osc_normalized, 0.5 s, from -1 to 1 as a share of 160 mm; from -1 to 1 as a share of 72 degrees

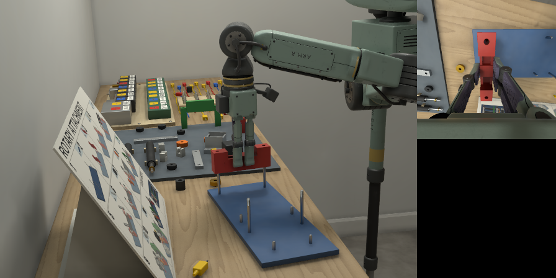R 675 228 94, 0 0 -100, 3 100 0, 24. Base. Camera 1058 1336 483, -26 -92 -29, -96 29 -5

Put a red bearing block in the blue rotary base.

[-0.004, 0.001, -0.077, 0.000, 0.000, 0.000, 0.75, 0.000, 0.000, 0.000]
